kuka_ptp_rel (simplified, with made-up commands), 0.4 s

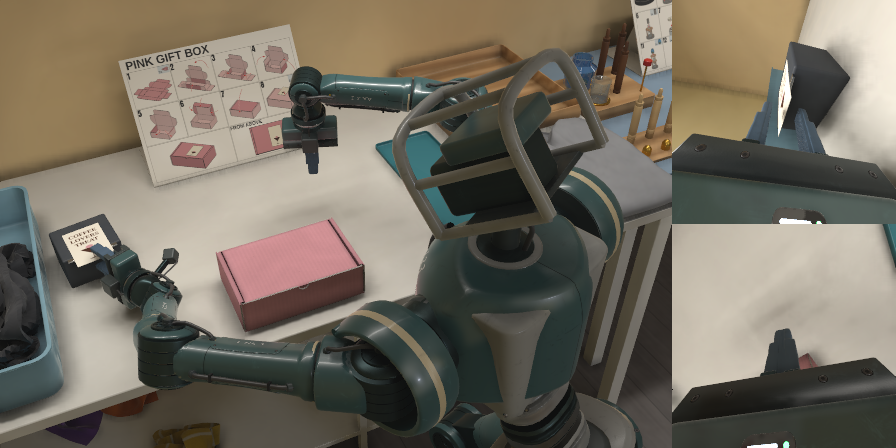R joints 101 20 -96 58 -87 93 -98, 608 -162 911, 9 -9 -99, -69 -72 0, 0. L joints 87 35 -119 68 -24 -39 42, 757 282 856, 100 3 -7, -7 2 -100, 33. Torso joints 263. Base. Camera -384 699 1823, 57 -53 -63, -70 -71 -4

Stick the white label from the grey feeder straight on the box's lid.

R: GRIP(0.4)
L: PTP_REL {A1 -0.67, A2 -1.29, A3 0.53, A4 -2.92, A5 -0.49, A6 1.48, A7 0.70}
